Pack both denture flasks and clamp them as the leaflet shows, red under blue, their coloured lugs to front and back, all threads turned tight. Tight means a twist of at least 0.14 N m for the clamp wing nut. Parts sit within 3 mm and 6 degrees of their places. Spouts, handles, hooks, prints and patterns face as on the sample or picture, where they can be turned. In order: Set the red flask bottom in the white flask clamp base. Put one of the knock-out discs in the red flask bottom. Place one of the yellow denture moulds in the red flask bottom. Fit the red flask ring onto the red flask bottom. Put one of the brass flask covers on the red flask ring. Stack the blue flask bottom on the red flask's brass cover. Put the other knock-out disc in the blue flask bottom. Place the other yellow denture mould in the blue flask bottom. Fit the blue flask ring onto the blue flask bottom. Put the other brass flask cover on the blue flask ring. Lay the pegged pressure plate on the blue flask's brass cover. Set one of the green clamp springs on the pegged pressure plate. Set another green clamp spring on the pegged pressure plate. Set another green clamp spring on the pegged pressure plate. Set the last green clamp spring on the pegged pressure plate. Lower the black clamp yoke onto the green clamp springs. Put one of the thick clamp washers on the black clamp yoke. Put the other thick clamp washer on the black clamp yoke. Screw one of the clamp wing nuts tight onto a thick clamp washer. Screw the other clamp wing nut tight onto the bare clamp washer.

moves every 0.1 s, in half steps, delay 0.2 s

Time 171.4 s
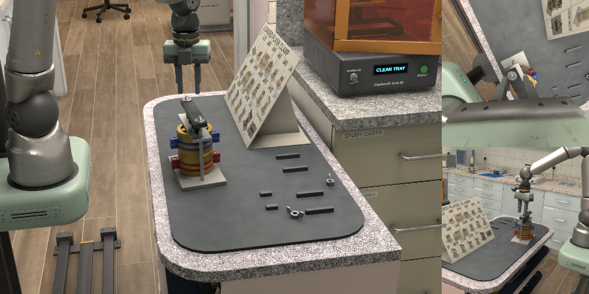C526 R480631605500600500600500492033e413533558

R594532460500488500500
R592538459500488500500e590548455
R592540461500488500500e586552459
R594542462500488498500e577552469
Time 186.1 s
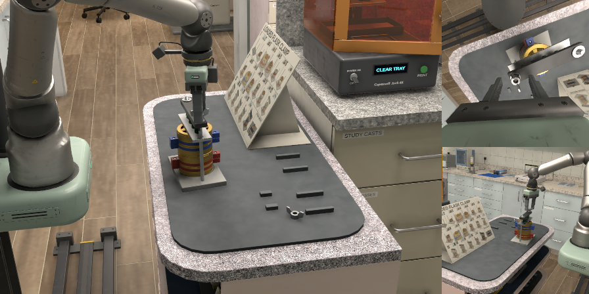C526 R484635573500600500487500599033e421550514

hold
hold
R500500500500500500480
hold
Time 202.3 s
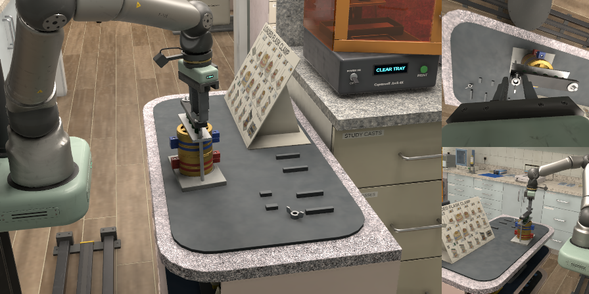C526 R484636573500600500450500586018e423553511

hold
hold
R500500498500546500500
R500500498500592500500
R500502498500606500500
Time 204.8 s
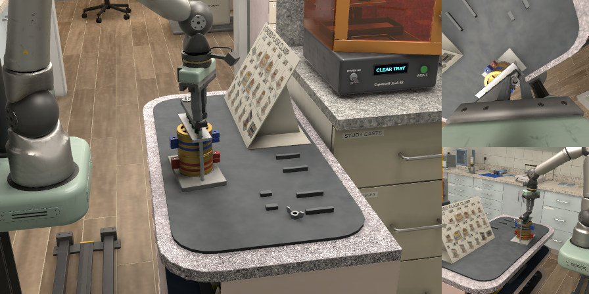C526 R484636573500600500447500415018e408532557

R500500498500606500500
R500500498500606500500
R500500498500608500500
R500500498500608500500
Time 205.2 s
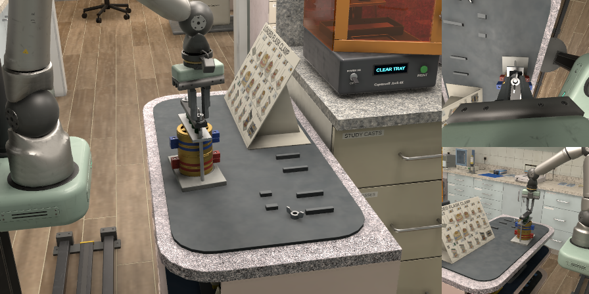C526 R484636573500600500402500480018e408531559

R500500498500606500500
R500500498500606500500
R500500498500602500500
R500500498500576500500
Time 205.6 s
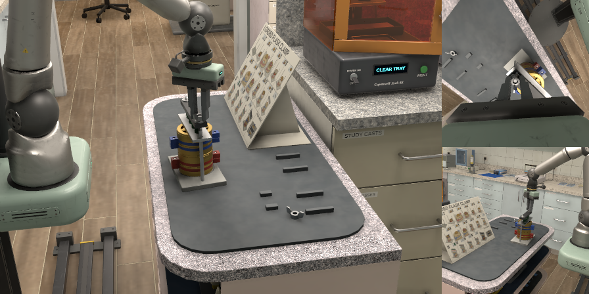C526 R484636573500600500419500558018e407531560

R500500498500548500539
R500500498500524500500
hold
hold
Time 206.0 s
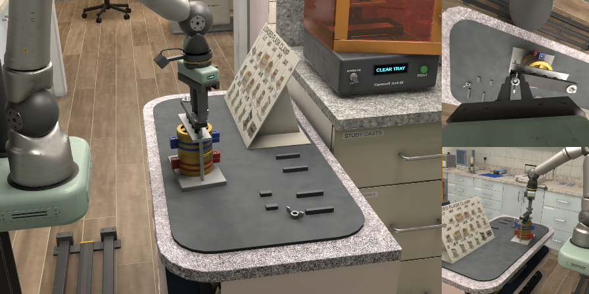C526 R484636573500600500449500586018e407531560

hold
hold
hold
hold
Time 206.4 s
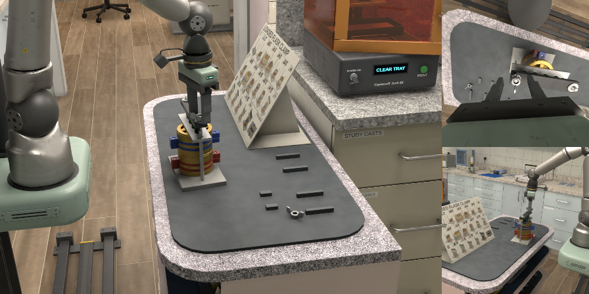C526 R484636573500600500449500586057e407531560

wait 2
R500500502500454500500
R500500500500408500500
R500500500500392500500e502502490
R500500500500392500500
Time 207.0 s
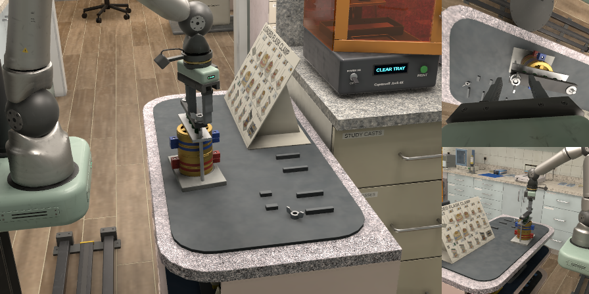C526 R484636573500600500430500571057e407531560

R500500498500392500500
R500500500500390500500
R500500500500390500500
R500500500500392500500
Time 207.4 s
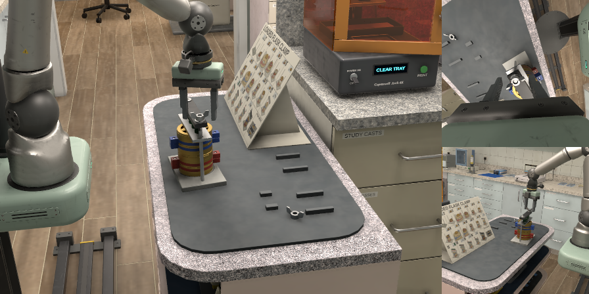C526 R484636573500600500400500496057e408531559

R500502500500392500500
R500502500500392500500e502502488
R500500500500392500500
R500500498500390500500
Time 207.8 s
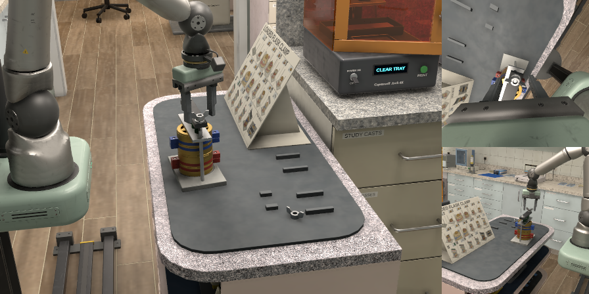C526 R484636573500600500436500423057e408532557

R500500502500390500500
R500500500500392500500
R500500500500392500500e503500486
R500500500500392500500
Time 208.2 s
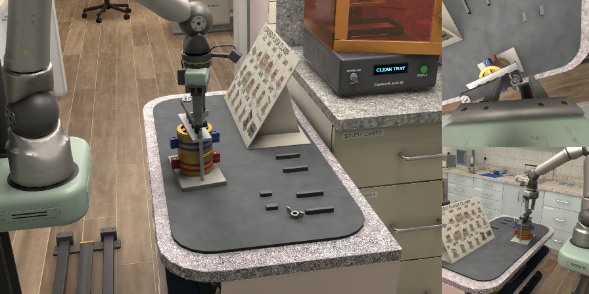C526 R484636573500600500514500401057e408532556

R500500500498392500500
R500500500498392500500
R500500500500390500500e503504474
R500500500500392500500
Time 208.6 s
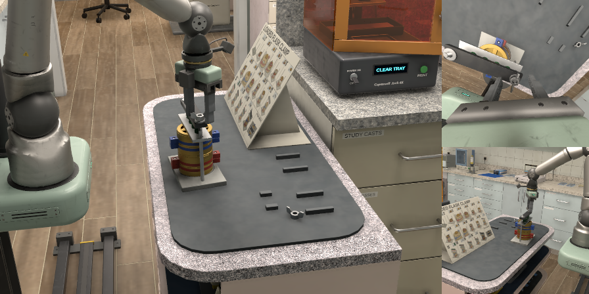C526 R484636573500600500583500444057e409532553

R500500500500392500500
R500500502500392500500e510512452
R500500500500392500500
R500500498500392500500
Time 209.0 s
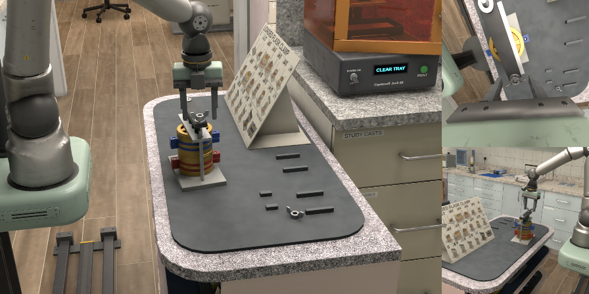C526 R484636573500600500597500524057e410534544

R500500500500392500500
R500500500500392500500
R500500500500392500500
R500500500500392500473
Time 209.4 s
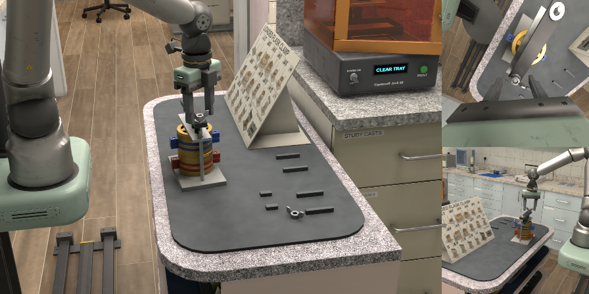C526 R484636573500600500548500588057e415540529

R500502500500392500500
R500502500500400500500
R500500500500438502500
hold
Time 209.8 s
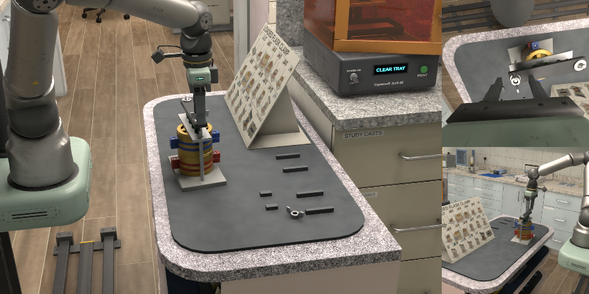C526 R484636573500600500468500595057e422550513

R500500502500498500500
R500500500500500500480
hold
hold
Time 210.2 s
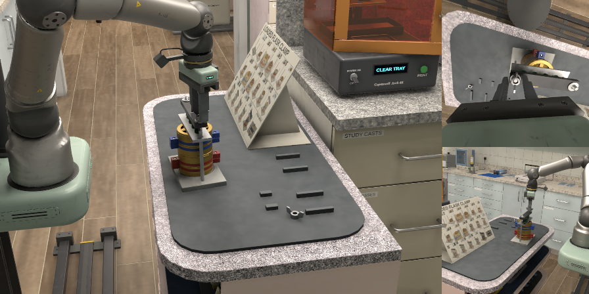C526 R484636573500600500451500587018e423552512

hold
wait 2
R500500500500548500500
R500500500500594500500e468450559
R500500498500608500500
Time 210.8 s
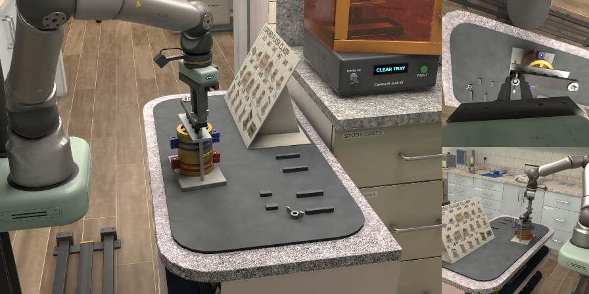C526 R484636573500600500464500593018e422550514

R500500498500610500500
R500500498500610500500
R500500498500610500500
R500500498498608500500
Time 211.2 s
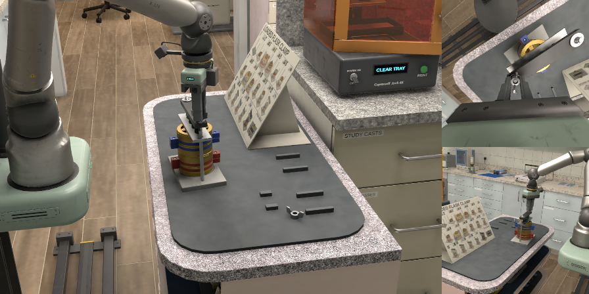C526 R484636573500600501545500589018e414539530

R500500498498604500500
R500500498500580500500
R500500500500500500500
hold
